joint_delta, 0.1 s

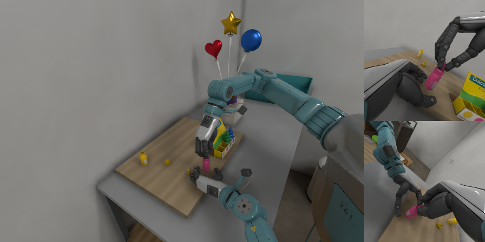R joints 142 74 -112 118 106 -60 -3, 488 -273 124, 0 0 -100, 71 71 0, 2, tips 15 39 125, 25 56 126, 6 55 125. L joints 78 0 -85 92 7 -35 137, 489 -265 46, -13 -94 -33, -99 14 0, 52, tips 15 -13 124, 21 -80 126, 4 -80 126. Torso joints 174. Base. Camera 575 215 555, -2 -86 -51, -100 6 -7

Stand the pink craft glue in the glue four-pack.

R502499503498503496500498t501510497i498494498m500497499 L500500500500500500500499t500500500i500500500m500500500
